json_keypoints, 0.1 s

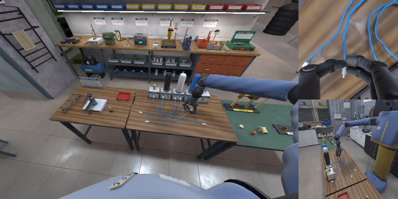R 731 -357 67, 2 0 -100, 81 59 2, 0, tips 0 -19 160, 15 2 160, -15 5 161. Base. Camera 136 -5 858, 68 3 -74, 4 -100 -1
{"arm": {"points": [728.4, -357.4, 187.3, 723.1, -363.4, 67.1, 739.4, -351.5, 67.5], "thumb": [0.0, -19.3, 159.8], "index": [15.2, 1.7, 160.0], "middle": [-15.2, 5.1, 161.1]}, "base": [0.0, 0.0, 0.000]}

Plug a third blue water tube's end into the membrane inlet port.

{"arm": {"points": [743.0, -361.0, 189.7, 739.9, -368.3, 69.6, 753.9, -354.1, 70.0], "thumb": [0.0, -4.4, 151.3], "index": [15.2, -7.1, 154.4], "middle": [-15.2, -6.4, 154.1]}, "base": [0.1, 0.0, 0.000]}
